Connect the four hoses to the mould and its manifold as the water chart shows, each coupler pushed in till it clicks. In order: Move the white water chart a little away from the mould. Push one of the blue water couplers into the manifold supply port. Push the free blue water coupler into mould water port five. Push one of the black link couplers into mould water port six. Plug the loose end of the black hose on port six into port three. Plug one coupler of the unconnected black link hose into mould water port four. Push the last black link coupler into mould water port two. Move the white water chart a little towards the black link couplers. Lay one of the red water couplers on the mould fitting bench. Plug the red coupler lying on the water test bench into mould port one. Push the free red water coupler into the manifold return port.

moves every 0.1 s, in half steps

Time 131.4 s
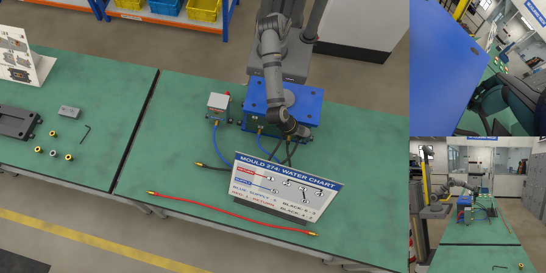C565 R578784374506600503596495472007t513526605i518548606m502545606e545712450

Rt504532485i498480490m502488493
Rt502518494i499491496m501498497
Rt500501499i500504499m499509500
R500500500t499496500i500508500m499510500
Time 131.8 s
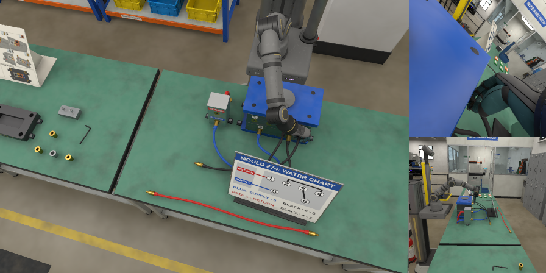C565 R578784374506600503596495472010t513527605i518550605m504548606e545712450

Ri500507500m500509499
Rt499496500m500505499
Rt500498500i500501500
Rm500499500
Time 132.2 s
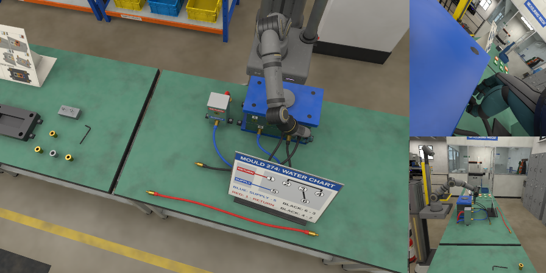C565 R578784374506600503596495472022t513522605i518556605m503556605e545712450

Rt500501500m500499500
Rt500501500
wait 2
R495472497t500497500i500503500m500503500
R492444492498502500500t500495500i500504500m500505500
R485424489498508502500
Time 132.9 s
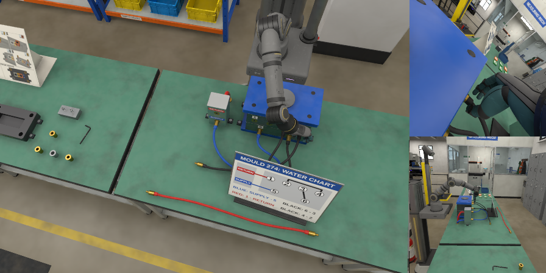C565 R577780373506600503596495472025t512520605i518559605m503558605e545711451

R477426489499514504500
R451446480499526506500
R424472472498536509500
R398500465496542509500
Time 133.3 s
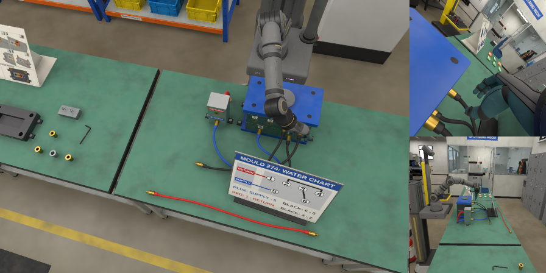C565 R571771370503600501592497461030t512518605i518560605m503561605e545708454

R383520462496546509500
R375534464494546510500
R374540466494548510500
R377544472494548510500
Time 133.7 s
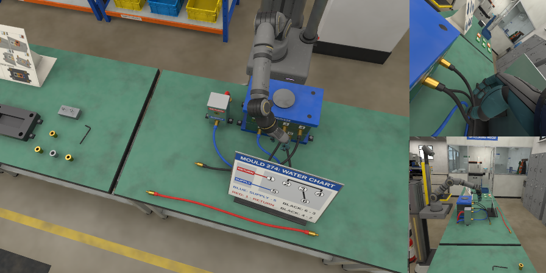C565 R551775364498600498579500438030t512518605i518560605m503561605e542709454

R378546476494548510500
R383548481494546510500
R384546483492546510500
R388544486492546510500
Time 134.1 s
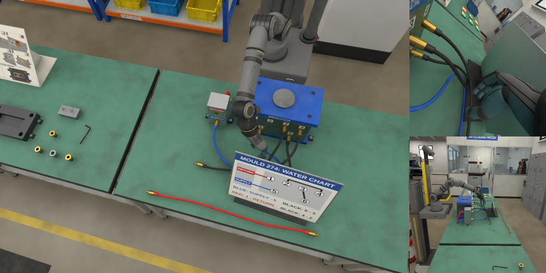C565 R532783360492600496559502420030t512518605i518560605m503561605e538712453

R391542489492546510500
R395540490492546510500
R398536494492548508500
R400532493492548508500
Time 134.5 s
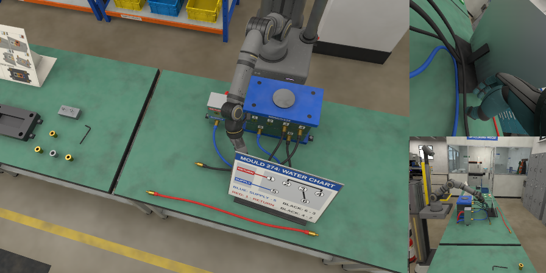C565 R514789358486599495536500407030t512518605i518560605m503561605e535715452

R401528495492548508500
R401524495490546510500
R401518497490546510500
R399514498490546510500
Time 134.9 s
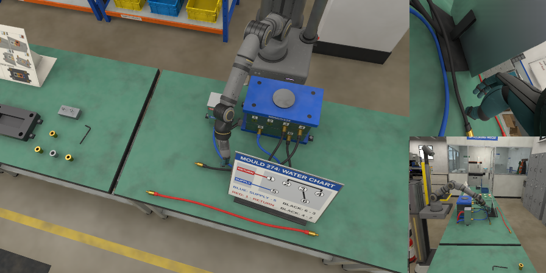C565 R497794357480598495510496401030t512518605i518560605m503561605e534718450

R403510497490544508500
R430506497492530508500
R461504498
R485500499
